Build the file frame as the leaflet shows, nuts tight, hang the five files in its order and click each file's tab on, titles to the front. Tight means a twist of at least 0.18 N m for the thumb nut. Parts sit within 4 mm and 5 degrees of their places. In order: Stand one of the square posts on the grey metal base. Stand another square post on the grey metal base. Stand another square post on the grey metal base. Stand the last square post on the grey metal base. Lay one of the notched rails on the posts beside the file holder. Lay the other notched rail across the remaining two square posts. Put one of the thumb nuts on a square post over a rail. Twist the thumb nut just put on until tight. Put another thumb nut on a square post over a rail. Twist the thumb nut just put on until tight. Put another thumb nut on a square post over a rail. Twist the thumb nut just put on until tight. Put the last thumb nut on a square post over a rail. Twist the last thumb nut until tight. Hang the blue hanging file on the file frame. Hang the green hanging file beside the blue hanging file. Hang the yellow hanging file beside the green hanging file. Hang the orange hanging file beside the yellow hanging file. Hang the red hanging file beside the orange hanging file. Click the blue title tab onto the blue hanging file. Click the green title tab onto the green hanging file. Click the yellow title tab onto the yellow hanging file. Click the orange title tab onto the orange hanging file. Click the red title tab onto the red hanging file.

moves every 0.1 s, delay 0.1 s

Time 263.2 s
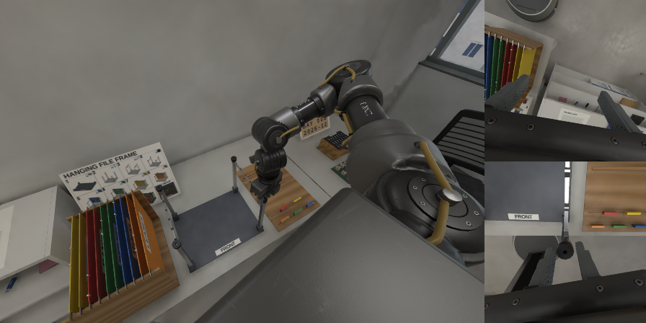C547 R519650346500600500548500588033e567553369 L356585236500600500421500439110e366499177 E462547

R500500500500440500500
R500499500500441500500e500498501
R500500500500440500500
R500500500500441500500
R500500500499440500500e500498500
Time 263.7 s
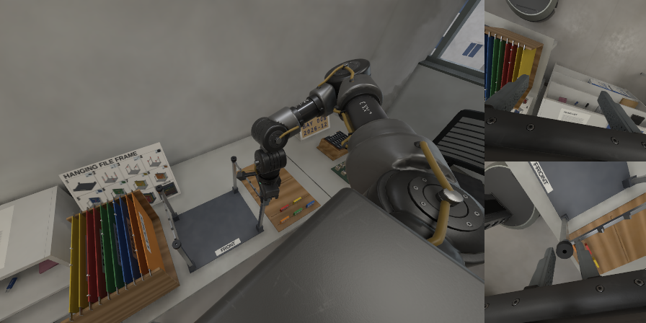C547 R519650346500600500449500586033e567553369 L356585236500600500421500439110e367499177 E462547

R500500500499440500500
R500500500500441500500
R500500500500441500500
R500500500500444500500e499499500
R500500500500464500500
